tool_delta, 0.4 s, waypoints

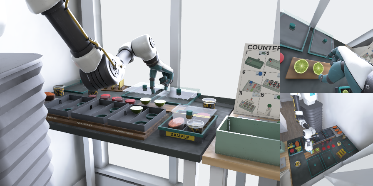R 78 353 1241, 0 100 1, 74 0 67, 38, tips 15 10 124, 15 83 125, 6 44 74, -10 40 66, -21 39 60. Base. Camera 439, -1 28 96, 100 2 0

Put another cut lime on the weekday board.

R500501555500500500501t500500500i500500500m500500500r500500499l501499499 B500500500
